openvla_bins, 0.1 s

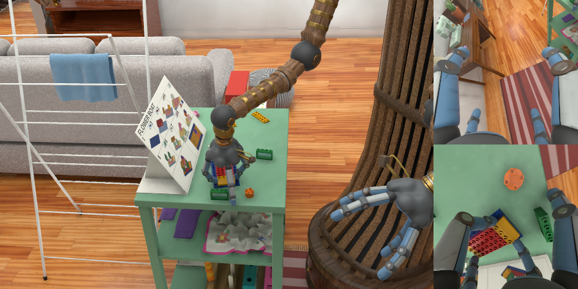R 32 121 1717, 4 74 67, -98 17 -12, 57, tips 0 -40 178, 118 0 176, -1 37 177, -118 0 176. L 344 210 1107, -71 62 34, -17 -61 77, 195, tips 0 110 179, 110 0 179, 0 -110 179, -110 0 179. Base. Camera 1869, -7 -82 -57

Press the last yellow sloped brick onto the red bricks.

128 130 129 128 128 128 56 128 128 128 128 128 128 128 128 128 128 128 128 128 128 128 128 128 128 255 128 128 128 128 128 128 128 128 128 128 128 128 128 128 128
